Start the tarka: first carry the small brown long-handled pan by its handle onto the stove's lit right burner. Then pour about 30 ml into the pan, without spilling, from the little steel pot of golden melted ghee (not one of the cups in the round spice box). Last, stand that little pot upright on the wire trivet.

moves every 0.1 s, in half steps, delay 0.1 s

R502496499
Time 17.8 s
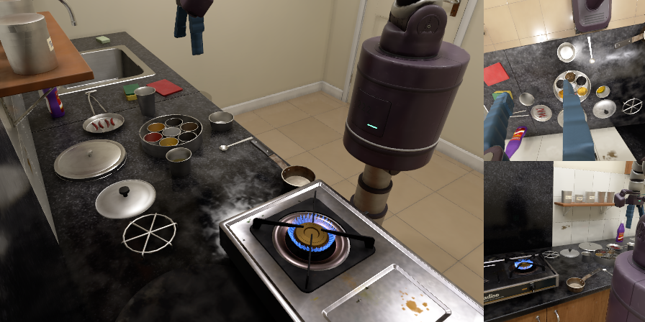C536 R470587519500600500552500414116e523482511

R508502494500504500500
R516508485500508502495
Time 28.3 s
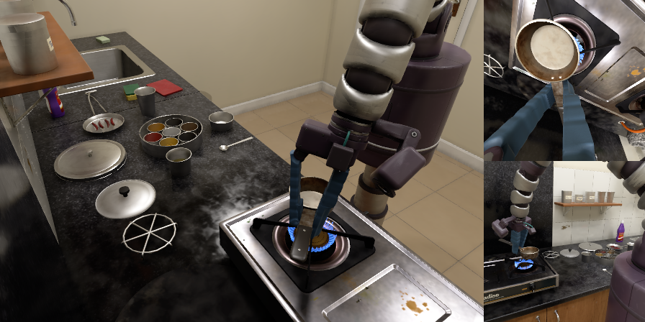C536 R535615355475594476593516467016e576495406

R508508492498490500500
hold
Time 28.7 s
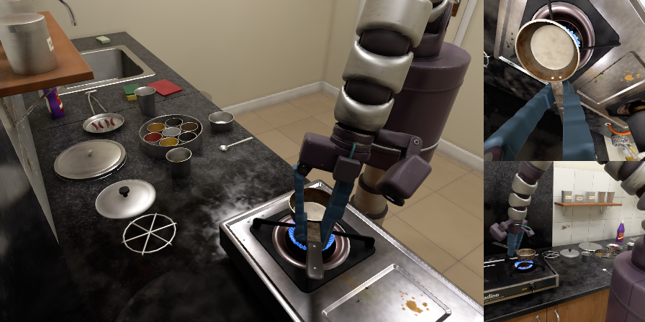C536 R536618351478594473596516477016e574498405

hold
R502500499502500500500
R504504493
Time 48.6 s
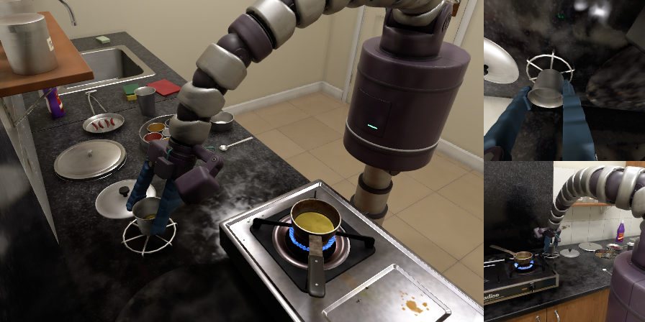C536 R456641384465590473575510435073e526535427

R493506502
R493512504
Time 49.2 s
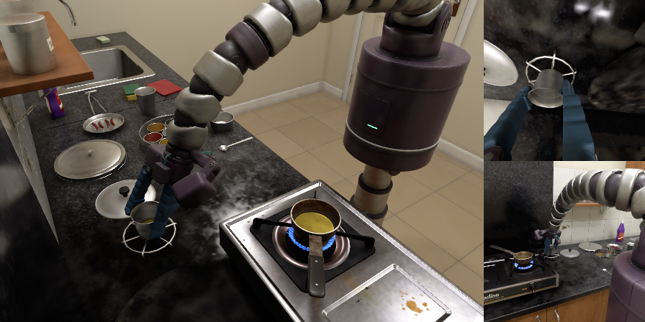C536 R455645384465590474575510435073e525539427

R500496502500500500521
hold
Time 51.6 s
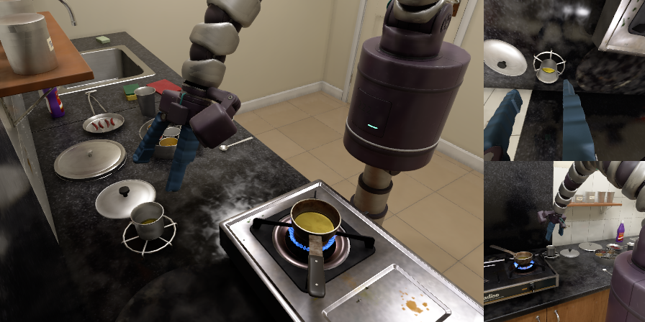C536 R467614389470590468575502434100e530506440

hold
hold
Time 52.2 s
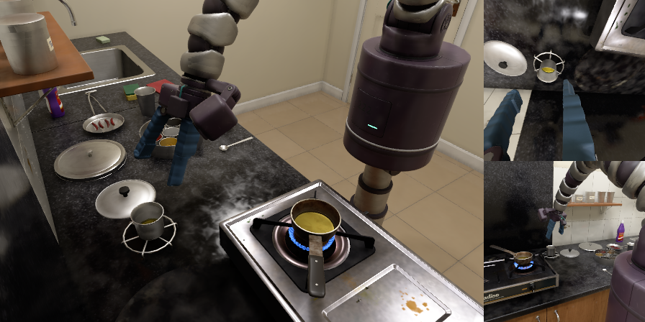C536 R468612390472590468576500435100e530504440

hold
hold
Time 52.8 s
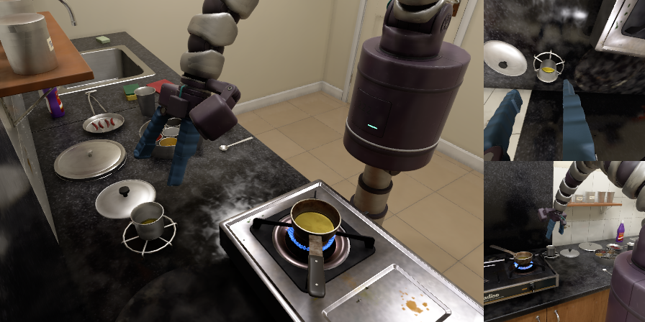C536 R468612390472590468576500435100e530504440

hold
hold
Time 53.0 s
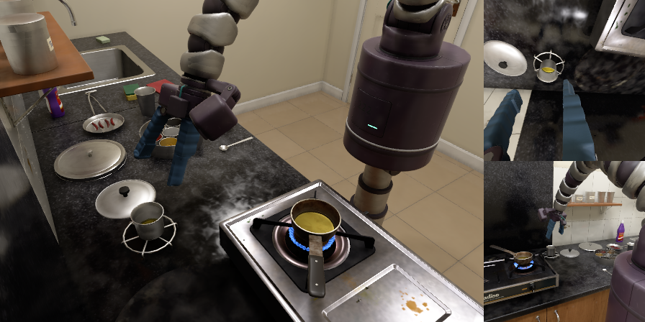C536 R468612390472590468576500435100e530504440

hold
hold
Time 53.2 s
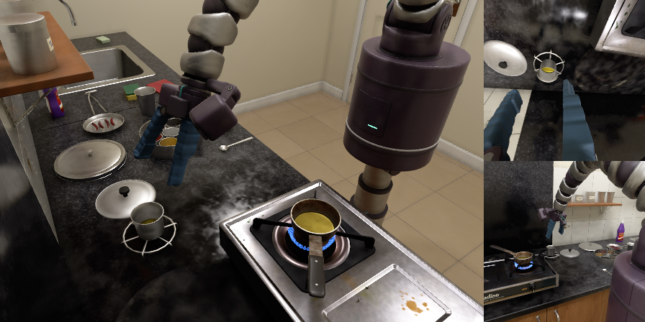C536 R468612390472590468576500435100e530504440

done
